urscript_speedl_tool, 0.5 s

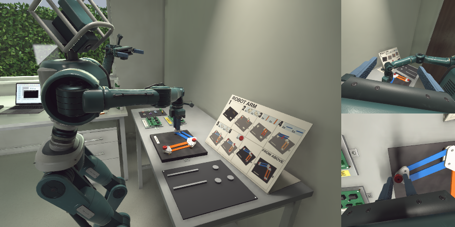R 45 471 1017, 0 100 0, 43 0 -90, 28. L -206 70 1131, 80 7 -60, -60 12 -79, 110. Base. Camera 523, 1 36 93, 100 -2 0

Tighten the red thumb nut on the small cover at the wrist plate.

speedl(in_tool([0.000, 0.000, -0.001, 0.00, 0.00, -2.08]), a=5) # right
rq_move(189) # right
speedl(in_tool([0.000, 0.000, 0.000, 0.00, 0.00, 0.00]), a=5) # left
rq_move(0) # left
set_base([0.000, 0.000, 0.000])
